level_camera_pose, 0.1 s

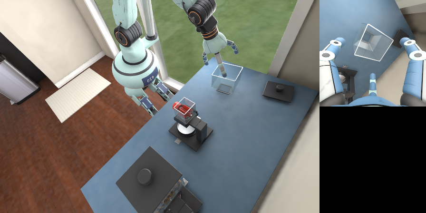R 175 496 582, 34 94 -3, 76 -30 -58, 136, tips 0 -76 146, 66 38 147, -65 38 147. Base. Camera 686, -17 78 60, 98 22 0
R544624395534594497576470442136t500500500i500500500m500500500 B500500500

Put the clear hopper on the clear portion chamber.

R544625395534594497576470442136
